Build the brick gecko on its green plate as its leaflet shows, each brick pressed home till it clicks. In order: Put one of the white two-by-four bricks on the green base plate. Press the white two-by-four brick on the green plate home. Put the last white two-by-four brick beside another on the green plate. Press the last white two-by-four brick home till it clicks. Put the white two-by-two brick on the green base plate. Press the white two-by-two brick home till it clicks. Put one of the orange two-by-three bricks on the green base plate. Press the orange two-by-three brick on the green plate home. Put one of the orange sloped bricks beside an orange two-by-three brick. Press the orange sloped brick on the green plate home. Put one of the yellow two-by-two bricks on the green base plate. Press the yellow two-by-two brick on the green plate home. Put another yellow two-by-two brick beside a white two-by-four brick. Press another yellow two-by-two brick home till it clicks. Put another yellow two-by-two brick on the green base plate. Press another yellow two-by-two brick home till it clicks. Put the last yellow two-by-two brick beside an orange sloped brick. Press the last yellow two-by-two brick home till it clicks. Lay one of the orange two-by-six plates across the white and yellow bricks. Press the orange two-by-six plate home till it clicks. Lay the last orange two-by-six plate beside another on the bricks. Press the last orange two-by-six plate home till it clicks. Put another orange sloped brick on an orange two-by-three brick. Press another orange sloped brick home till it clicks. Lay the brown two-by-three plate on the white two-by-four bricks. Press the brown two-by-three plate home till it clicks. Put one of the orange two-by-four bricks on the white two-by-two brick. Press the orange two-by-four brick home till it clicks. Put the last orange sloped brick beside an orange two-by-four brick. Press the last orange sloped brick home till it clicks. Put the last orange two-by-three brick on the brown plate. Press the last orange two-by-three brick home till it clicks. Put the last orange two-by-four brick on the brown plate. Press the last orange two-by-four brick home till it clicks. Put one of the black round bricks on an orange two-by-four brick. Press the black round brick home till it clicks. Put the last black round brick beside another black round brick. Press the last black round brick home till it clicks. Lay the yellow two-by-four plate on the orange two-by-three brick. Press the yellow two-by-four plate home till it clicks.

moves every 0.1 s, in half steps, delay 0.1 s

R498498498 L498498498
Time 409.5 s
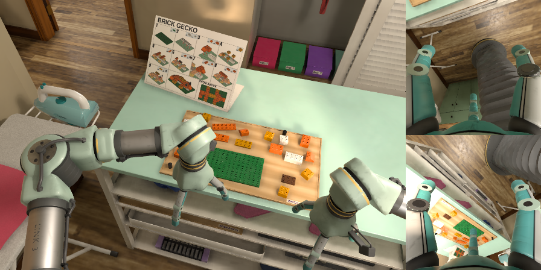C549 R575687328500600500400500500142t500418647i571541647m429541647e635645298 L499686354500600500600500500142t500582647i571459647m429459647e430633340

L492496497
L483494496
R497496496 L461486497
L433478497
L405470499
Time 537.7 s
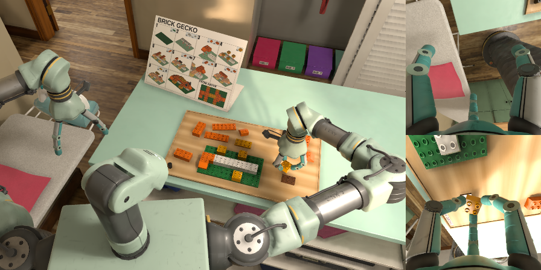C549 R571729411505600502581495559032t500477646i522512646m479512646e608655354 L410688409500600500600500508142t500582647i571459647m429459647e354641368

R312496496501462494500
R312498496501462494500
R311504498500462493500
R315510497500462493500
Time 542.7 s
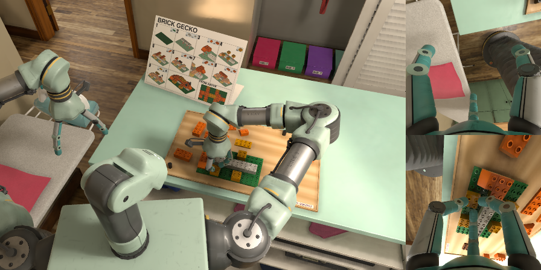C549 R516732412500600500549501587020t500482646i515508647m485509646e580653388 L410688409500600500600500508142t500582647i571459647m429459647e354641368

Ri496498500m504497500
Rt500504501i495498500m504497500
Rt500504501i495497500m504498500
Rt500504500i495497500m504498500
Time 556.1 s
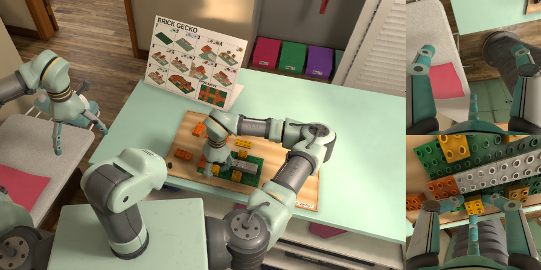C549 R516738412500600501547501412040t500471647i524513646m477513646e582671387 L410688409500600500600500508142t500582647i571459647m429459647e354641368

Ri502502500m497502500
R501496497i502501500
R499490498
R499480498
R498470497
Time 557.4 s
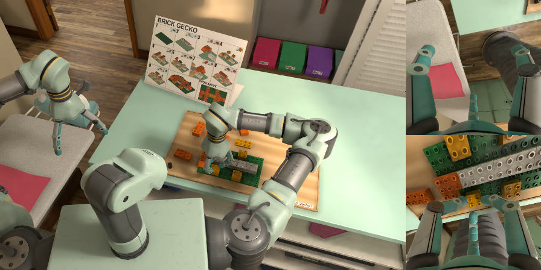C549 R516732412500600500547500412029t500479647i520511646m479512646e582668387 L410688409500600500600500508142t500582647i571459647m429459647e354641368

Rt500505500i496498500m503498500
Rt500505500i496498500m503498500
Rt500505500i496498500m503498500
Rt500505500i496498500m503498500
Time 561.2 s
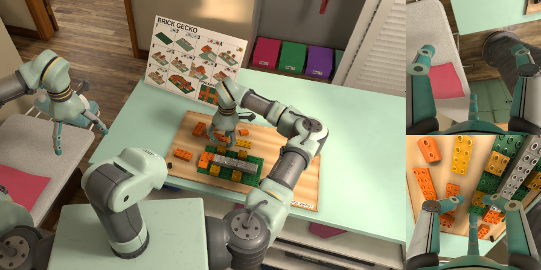C549 R526730444500600499437499422045t500469647i526515646m474515646e574671392 L410688409500600500600500508142t500582647i571459647m429459647e354641368

R545508632502644499500
R540508614502624499500
R533506589502600499500
R520502554502564499500
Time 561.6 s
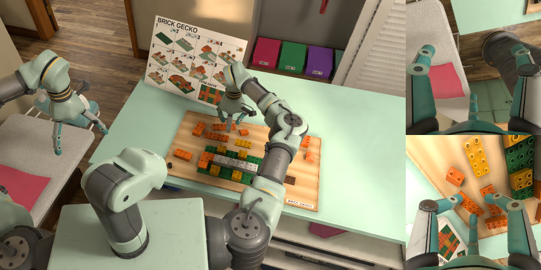C549 R532731462500600499403499475047t500469646i527516646m473516647e565672397 L410688409500600500600500508142t500582647i571459647m429459647e354641368

R509498528502536499500
R504496509
hold
hold
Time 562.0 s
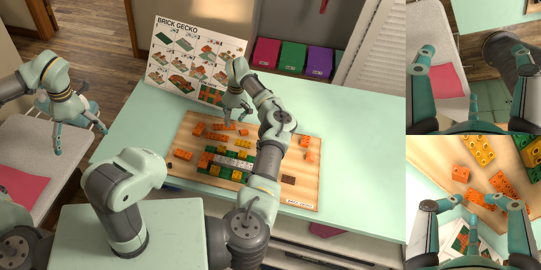C549 R534732467500600499400500497047t500469646i527516646m473516647e558672400 L410688409500600500600500508142t500582647i571459647m429459647e354641368

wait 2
R499506496
R498518497
R499536496
R501550497t500504500i497498500m504498500
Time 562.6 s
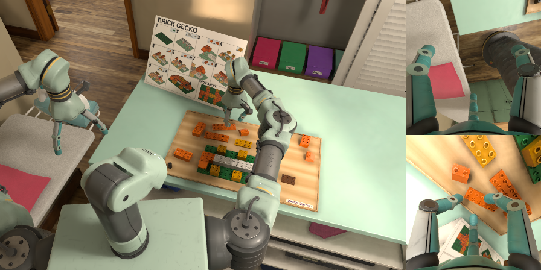C549 R534733467500600500400500497047t500469646i527516646m473516647e557673400 L410688409500600500600500508142t500582647i571459647m429459647e354641368

R501550497t500511500i490494500m511494500
R501540497t500511500
R499522496t500501500i498499500m503498499
Rt500505498i494496497m507496497
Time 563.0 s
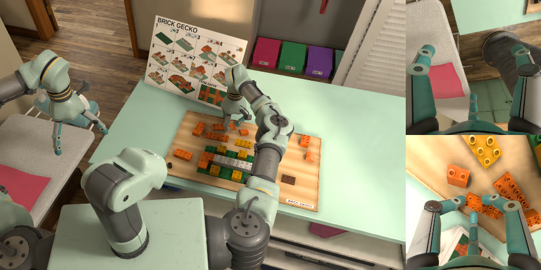C549 R534741467500600499400500497029t500478646i520511647m481511647e556677400 L410688409500600500600500508142t500582647i571459647m429459647e354641368

R499506496t500505498i492496497m507496497
Ri493497498
Ri493497498
Ri492496497m507496497
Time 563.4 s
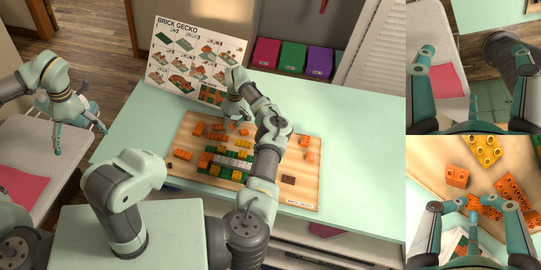C549 R534741467500600500400500497026t500481645i520511646m481510646e556677400 L410688408500600500600500508142t500582647i571459647m429459647e354641368

R502502496t500504499i491496496m508496496
R502482496i490495496m509496496
R503458493500496500500
R505436475500480500500t500503499i492497497m508497497
R507424451499460498500t500502500i493498498m506498498
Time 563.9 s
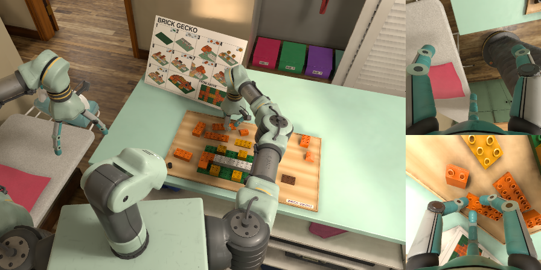C549 R534738467500600500400500496025t500481645i520509646m481509646e558675400 L410688409500600500600500508142t500582647i571459647m429459647e354641368

R513442410495428496500
R518464375491398494500t500502499
R521486349487376495500i492498497m508497497
R522494336483364497500t500503498i492497496m509497496
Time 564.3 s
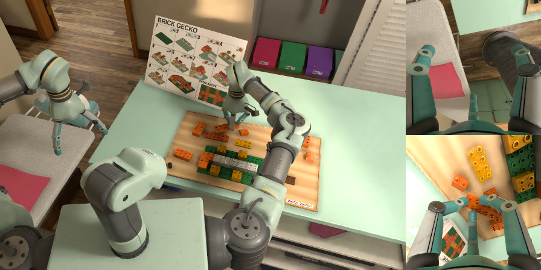C549 R536730454503600498409502458025t500482645i520509646m481509646e573670393 L410688409500600500600500508142t500582647i571459647m429459647e354641368

R521498341482368498500t500504498i491497496m510496496
R520500357483380500500
R515498395486412500500
R508498434490446500500
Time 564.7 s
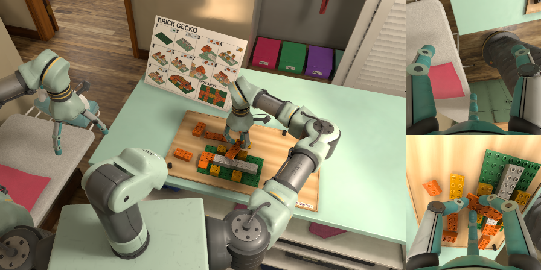C549 R540730431508600494456498410025t500482645i520509646m481509646e586666384 L410688409500600500600500508142t500582647i571459647m429459647e354641368

R503498469
Rt500501500i494498498m507498498
R501498494
Rm507498497
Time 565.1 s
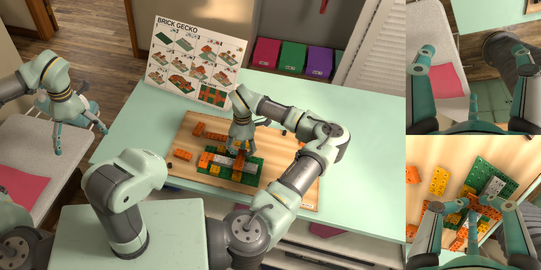C549 R540730425509599492472495404025t500482645i520509646m481509647e587665383 L410688409500600500600500508142t500582647i571459647m429459647e354641368

hold
hold
R499504496504502502500
R499512496507502503500
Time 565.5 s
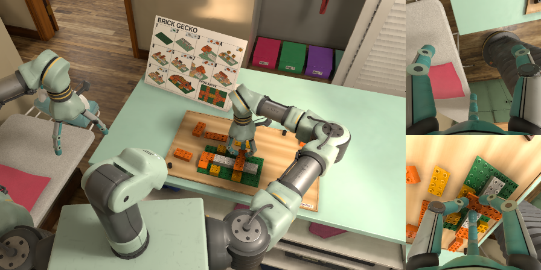C549 R541730425509599492472495404025t500481645i520509646m481509646e588665382 L410688409500600500600500508142t500582647i571459647m429459647e354641368

R499516496
R499514496
R498510497
R499506496
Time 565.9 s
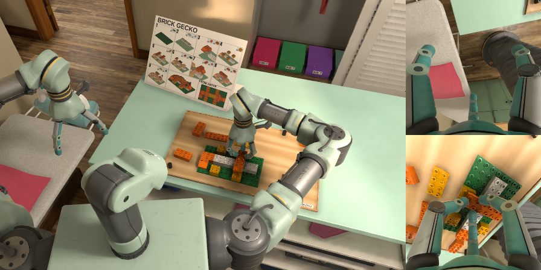C549 R540732425508600495471497404025t500481645i520509646m481509646e589667381 L410688409500600500600500508142t500582647i571459647m429459647e354641368

R501504494
R503500491501500502500
R505500489503500505500
R505500489508500509500
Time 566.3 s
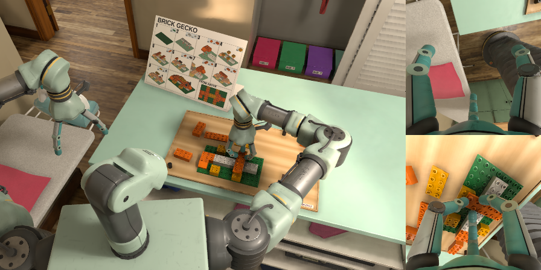C549 R541733424508600495471497404024t500482645i520509646m481509646e589668381 L410688409500600500600500508142t500582647i571459647m429459647e354641368

R506500491512500514500
R504500495515500514500
Rt500498500i496501499m503501499
R501500497t500493501i501504500m498504500
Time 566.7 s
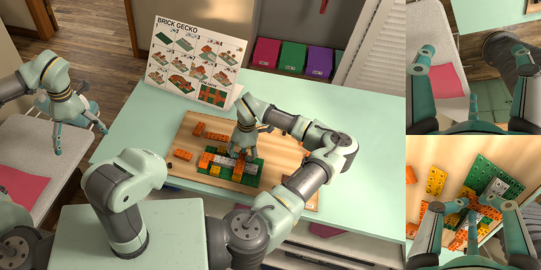C549 R541733424501600501471501404024t500482645i520508646m481508646e594670376 L410688409500600500600500508142t500582647i571459647m429459647e354641368

Rt500490501i504506500m495506500
Ri505506500m494506500
Ri506505501m495504501
Ri503502501m497501501
